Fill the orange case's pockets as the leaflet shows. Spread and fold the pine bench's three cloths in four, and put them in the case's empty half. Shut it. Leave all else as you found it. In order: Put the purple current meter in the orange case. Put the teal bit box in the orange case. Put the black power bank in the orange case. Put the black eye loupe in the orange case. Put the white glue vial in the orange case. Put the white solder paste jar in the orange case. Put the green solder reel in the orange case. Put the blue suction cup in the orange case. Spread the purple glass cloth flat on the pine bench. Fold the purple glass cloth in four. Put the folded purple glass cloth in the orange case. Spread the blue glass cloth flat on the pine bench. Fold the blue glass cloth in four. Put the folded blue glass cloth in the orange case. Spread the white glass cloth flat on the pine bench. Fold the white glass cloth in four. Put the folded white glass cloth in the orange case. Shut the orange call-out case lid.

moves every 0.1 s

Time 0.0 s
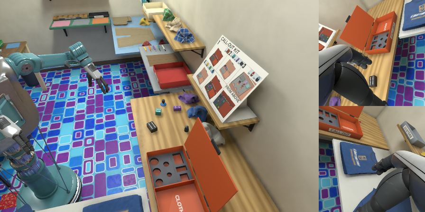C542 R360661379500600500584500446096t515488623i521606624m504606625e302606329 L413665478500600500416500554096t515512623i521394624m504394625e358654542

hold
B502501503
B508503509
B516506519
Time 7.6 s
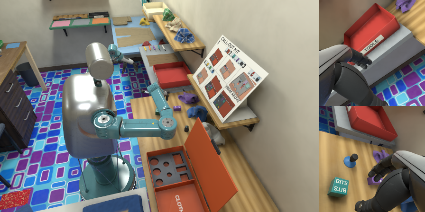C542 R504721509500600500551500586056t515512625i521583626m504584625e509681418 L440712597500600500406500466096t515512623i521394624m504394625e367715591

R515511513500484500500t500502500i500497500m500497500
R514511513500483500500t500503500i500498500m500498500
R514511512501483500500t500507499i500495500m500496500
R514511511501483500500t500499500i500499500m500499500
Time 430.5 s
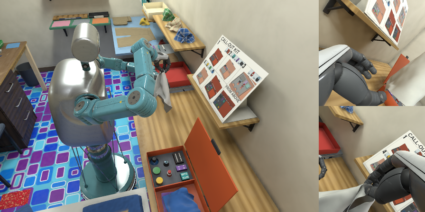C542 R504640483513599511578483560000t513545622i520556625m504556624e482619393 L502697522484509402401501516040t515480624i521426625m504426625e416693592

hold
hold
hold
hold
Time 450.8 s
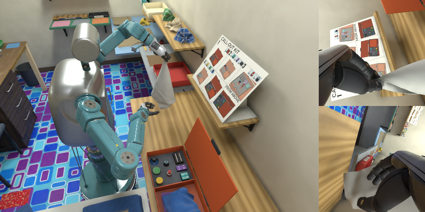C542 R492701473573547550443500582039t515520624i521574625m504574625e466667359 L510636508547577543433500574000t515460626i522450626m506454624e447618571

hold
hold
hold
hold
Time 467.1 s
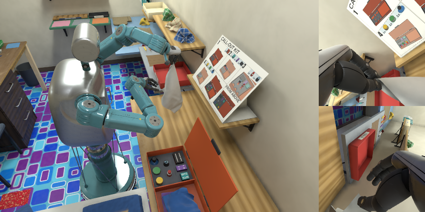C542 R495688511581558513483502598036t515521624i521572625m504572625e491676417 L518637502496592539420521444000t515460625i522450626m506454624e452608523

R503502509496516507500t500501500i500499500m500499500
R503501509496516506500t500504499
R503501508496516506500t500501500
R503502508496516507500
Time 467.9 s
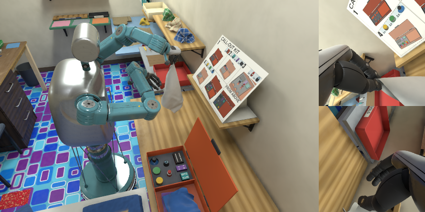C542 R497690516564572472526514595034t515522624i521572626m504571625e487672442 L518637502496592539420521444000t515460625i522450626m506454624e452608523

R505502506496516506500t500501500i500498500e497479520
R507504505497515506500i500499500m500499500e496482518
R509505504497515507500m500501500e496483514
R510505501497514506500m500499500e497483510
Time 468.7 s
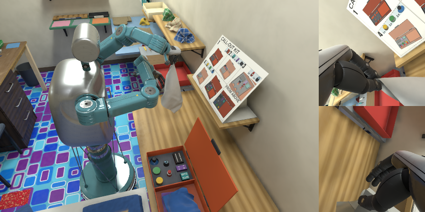C542 R504692514541576450552525582031t515524624i521570626m504570625e487657449 L518638502496592539420521444000t515460625i522450626m506454624e452608523

R509496491t500501500i500499500m500499500e505489490
R506497494e504491491
R504498496i500501500e502492496
hold
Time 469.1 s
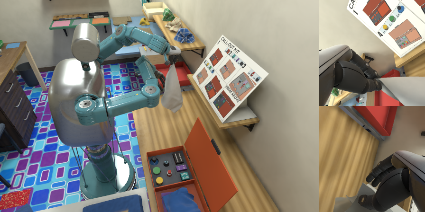C542 R506690512542576450552525582030t515524624i521569625m504569625e488653446 L518637502496592539420521444000t515460625i522450626m506454624e452608523

hold
hold
hold
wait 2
R501502499t500501500
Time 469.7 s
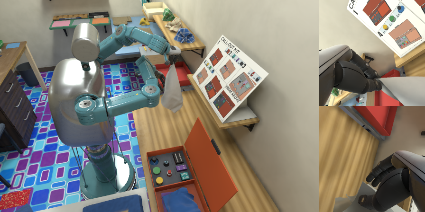C542 R506690512542576450552525582030t515524624i521569625m504569625e488653446 L518637502496592539420521444000t515460625i522450626m506454624e452608523

R502503498t500506499i500497500m500498500e501496498
R502503498t500502500i500499500e501495498
Rt500504500i500496500m500495500
Ri500496500m500495500
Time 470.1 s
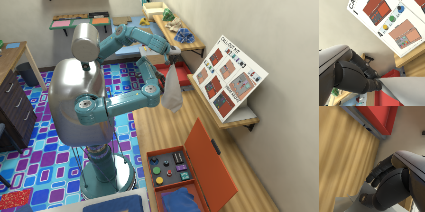C542 R507691511542576450552525582024t515528624i521567625m504567625e489652445 L518637502496592539420521444000t515460625i522450626m506454624e452608523

Rt500503500i500496500m500495500
Rm500499500
Rt501510498i500494499m500497499
Rt500501500i500498500m500499500
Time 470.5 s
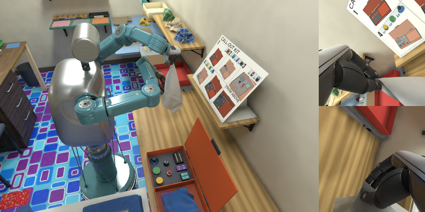C542 R507691511542576450552525582012t516534623i521561625m504562625e489652445 L518637502496592539420521444000t515460625i522450626m506454624e452608523

Rt500502500i500498500m500498500
Rt500508498i500494498m500496499
Rt500501500i500499500m500499500
Rt501508498i500495499m500497499
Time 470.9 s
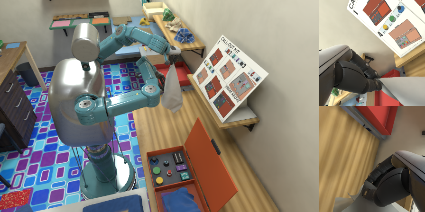C542 R507691511542576450552525582006t516538623i521558624m504559624e489652445 L518637502496592539420521444000t515460625i522450626m506454624e452608523

Rt499498502i500500502m500497501
Rt499500502i500498501
Rt499499502i500497501m500497501
Rt500504500i500495500m500495500
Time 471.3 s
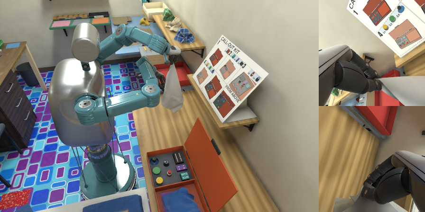C542 R507691511542576450552525582002t515538625i521555626m504556625e489652445 L518637502496592539420521444000t515460625i522450626m506454624e452608523

Rt500506500i500494500m500495500
Rt500506500i500494499m500495500
Rt500507500i500493498m500495500
Rt500507499i500495498
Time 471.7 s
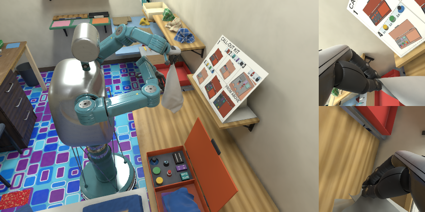C542 R507691511542576450552525582000t514540626i522552626m504551627e489652445 L518637502496592539420521444000t515460625i522450626m506454624e452608523

Rt502516494i499488496m500495497
Rt503528489i497481492m501490495
Rt504535484i496477489m501487493
hold
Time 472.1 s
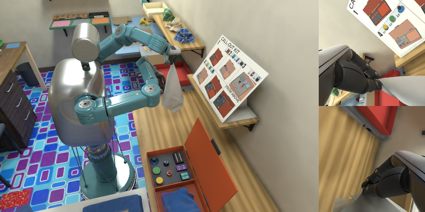C542 R507691511542576450552525582000t515542626i522549625m506551626e489652445 L518637502496592539420521444000t515460625i522450626m506454624e452608523

hold
Rt503533485
hold
hold
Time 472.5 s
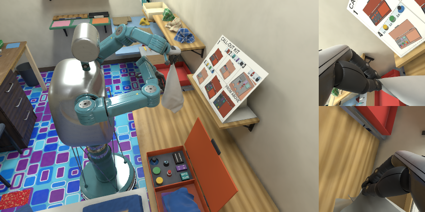C542 R507691511542576450552525582000t516542626i522549625m508551627e489652445 L518637502496592539420521444000t515460625i522450626m506454624e452608523

hold
hold
hold
hold
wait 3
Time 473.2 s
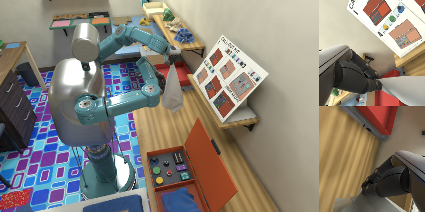C542 R507691511542576450552525582000t516542626i522549625m508551627e489652445 L518637502496592539420521444000t515460625i522450626m506454624e452608523

R498499498501498501500 L501499501499502499500
R496497496502496503500e504494489 L503498504497504498500
R494496493504492505500e507490481 L505496509493507497500
R491494491506490507500e509493473 L505495512490509497500
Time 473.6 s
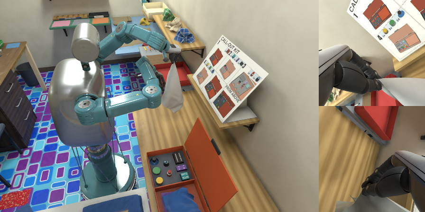C542 R505690510542580457544524587000t516542626i522549625m508551627e490649440 L520637504502594533416520449000t515460625i522450626m506454624e452607529

R489494489507488509500 L504497516490512497500
R489492489507487510500 L502500518491514498500
R489493489507487510500 L500502517493515499500
R490493489507487510500 L500502514495516500500
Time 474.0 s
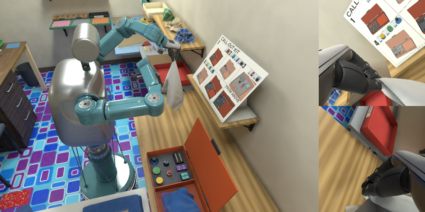C542 R500688506537589473524519595000t516542626i522549625m507550627e494651428 L521637510510597521408517464000t515460625i522450626m506454625e450606547

R490494488507487510500 L499503513497517501500
R490494489508487509500 L498504514497518501500
R490493490508487509500 L498505515497518501500
R490493492507487510500 L498505516497518501500
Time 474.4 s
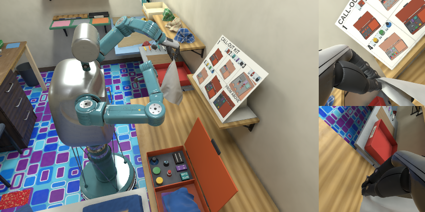C542 R495685502528595490503509600000t516541626i522549625m508550626e494655416 L520638516513598514402515489000t515460625i522450626m506454625e447610562

R490493494507486510500 L498506516497517502500
R489494496507487510500 L499506517497517502500
R486492498506488511500 L499506516497517501500
R482490501504488513500 L498505517497518501500
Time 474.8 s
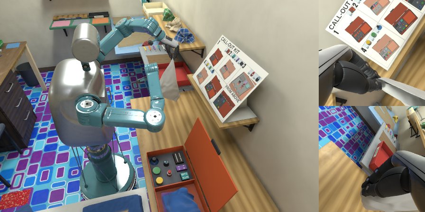C542 R489682501514599503484499599000t515541626i522548625m508550626e494660410 L520641522514599507402513513000t515460625i522450626m506453625e444616574

R480488506502489514500 L498506516497518501500
R479488510501490514500 L498507516496517501500
R479488514501490514500 L498508515496517501500
R479489516501490513500 L498508515497517501500
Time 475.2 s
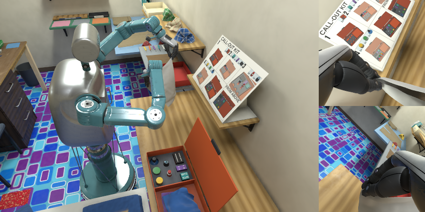C542 R480677506494600506470492595000t515541626i522548625m508550626e494661415 L519644528513599499408513536000t515460625i522450626m506453625e441624583

R480491518501491512500 L498512516500516500500e492513514
R481493520500493510500 L497516518501513499500e491512514
R481495522499496506500 L496519519503511498500e490516515
R482496525498500502500 L495522519504510497500e489516515
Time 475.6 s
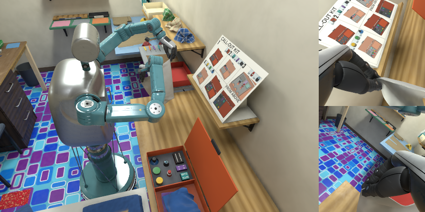C542 R471674514481598504463489592000t515541626i522547625m508550626e493661426 L518651536515599499416514553000t515460625i522450626m506454625e437630589

R483498526497502500500 L496524518504509497500e489517514
R484499526497502499500 L496524518504509497500
R485500527497502499500e494489525 L496525517505509497500
R486500527497502499500e492486526 L496524517505509496500
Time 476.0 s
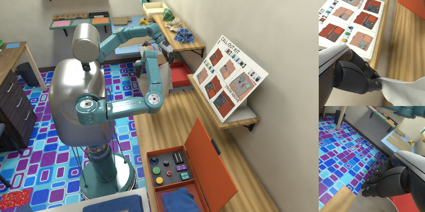C542 R465674525482598500466494594000t514541626i522548625m508550626e491657437 L516661543520598503425514564000t515460625i522450626m506454625e433637595

R485500527498502499500e492481523 L495524517504509497500
R485500526498502500500e492476521 L495524517504509497500
R487500524498502500500e492475518 L496523515504508497500
R489500521498502499500e491478516 L497519513503507497500
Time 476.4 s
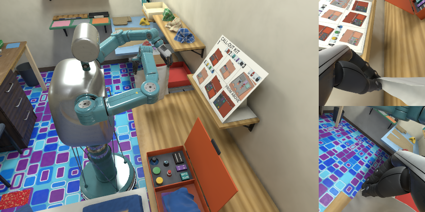C542 R459674536483598497468498595000t514541626i522547625m508550626e488648446 L515670550525597506434513574000t515460625i522450626m506454625e428643599

R492500515499502499500e493484512 L498513509502505498500
R495500509e496489505 L498508506502503499500
R497500504
L500501501
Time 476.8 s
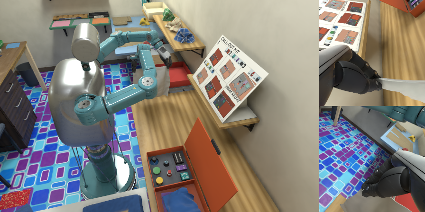C542 R457674539483599496470499595000t514541626i522547625m508551626e486643450 L514673552527596507437513577000t515460625i522450626m506454625e426645600

R500500500500500500500
hold
hold
hold
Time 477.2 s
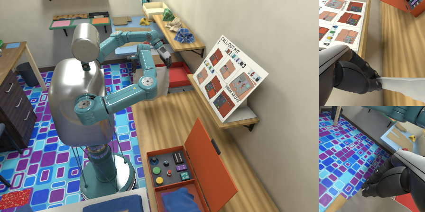C542 R458674539483599496470499595000t514540626i522547625m508551627e486643450 L514673552527596507437512576000t515460625i522450626m506454625e426645600

hold
hold
hold
hold
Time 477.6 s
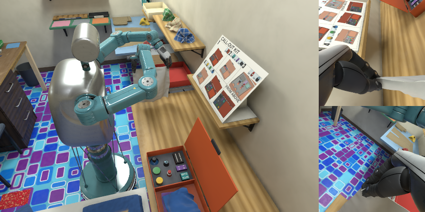C542 R457674539483599496469499595000t514540626i522547625m508551626e486643450 L514673552527596507437512576000t515460625i522450626m506454625e426645600

hold
hold
hold
hold
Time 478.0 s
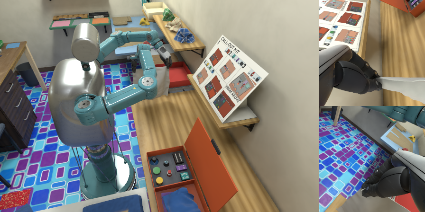C542 R457674539483599496470499595000t514540626i522547625m508551626e486643450 L514673552527596507437512576000t515460625i522450626m506454625e426645600

hold
hold
hold
hold
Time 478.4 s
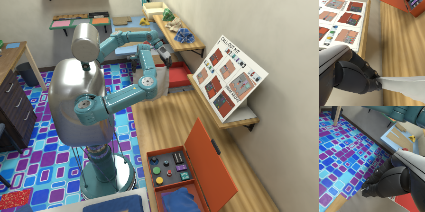C542 R457674539483599496470499595000t514540626i522547625m508551626e486643450 L514673552527596507437512576000t515460625i522450626m506454625e426645600

hold
hold
Rt505535484
hold
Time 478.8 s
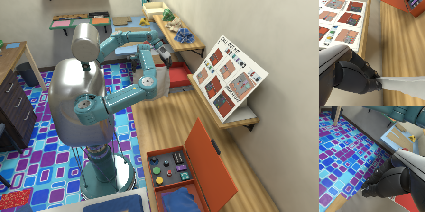C542 R457674539483599496470499595000t514540626i522547625m508550626e486643450 L514673552527596507437512576000t515460625i522450626m506454625e426645600

hold
hold
hold
hold
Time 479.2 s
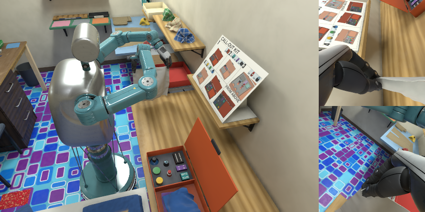C542 R457674539483599496470499595000t514540626i522547625m508550626e486643450 L514673552527596507437512576000t515460625i522450626m506454625e426645600

hold
hold
hold
hold
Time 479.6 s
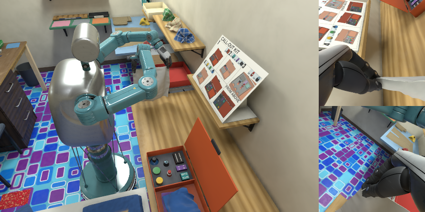C542 R457674539483599496470499595000t514540626i522547625m508550626e486643450 L514673552527596507437512576000t515460625i522450626m506454625e426645600

hold
hold
hold
hold
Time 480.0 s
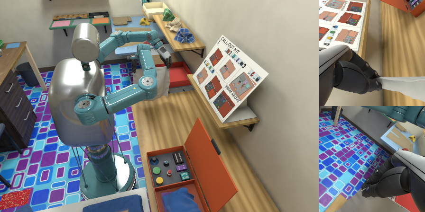C542 R457674539483599496469499595000t514540626i522547625m508550626e486643450 L514673552527596507437512576000t515460625i522450626m506454625e426645600

hold
hold
hold
hold
hold
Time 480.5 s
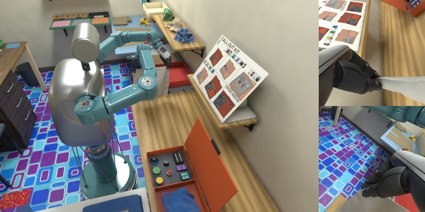C542 R457674539483599496470499595000t514540626i522547625m508550626e486643450 L514673552527596507437512576000t515460625i522450626m506454625e426645600

R500503497 L501503498
R501507494e504500491 L502507495
R502513489501500500500e507499485 L503514490501500500500
R503518485502500501500e510508480 L505518485
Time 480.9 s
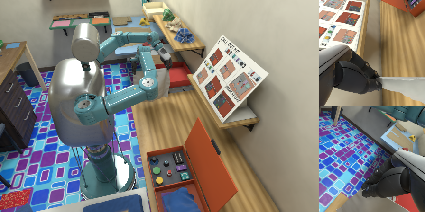C542 R458677537483599497470498595000t514540626i522547625m508550626e487643447 L515676550527596507437512576000t515460625i522450626m506454625e427646600

R503519481502500501500e511516477 L506520481502500501500
R504518478e510515476 L507518478
R505515475501500500500e509511474 L507515476
R506513474e508510473 L506513474501500500500
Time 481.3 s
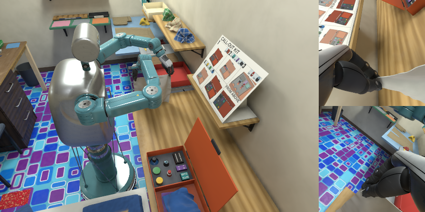C542 R459684528483598499470495595000t514540626i522547625m508550626e491649437 L518684542526596509436510576000t515460625i522450626m506454625e432648597

R506511473501501501500e507509472 L506512473
R506511473501500501500e506509471 L506511473501500501500
R506511473501500500500 L506510473501500501500
R506511473501500500500 L507510473501500500500
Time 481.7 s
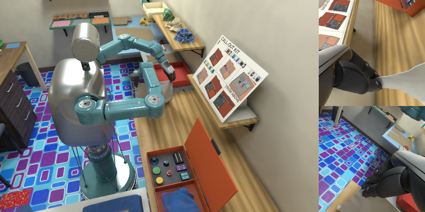C542 R462689517482598501470493595000t514540626i522547625m508550626e494653425 L520688531525596510436508577000t515460625i522450626m506454625e439648591

R506511473 L507511473501500500500
R506512474 L506512474501500500500
R506513475501500501500 L506513474501500500500
R506514475 L506514475501500500500
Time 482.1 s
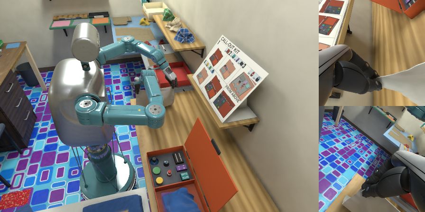C542 R464694506482598503470492595000t514540626i522547625m508550626e494657412 L523694520524596512436507576000t515460625i522450626m506454625e447649585

R506515475 L506515475
R506516476501500500500e496507473 L505516475501500500500
R506516476 L505516475
R506516476 L506516476501500500500
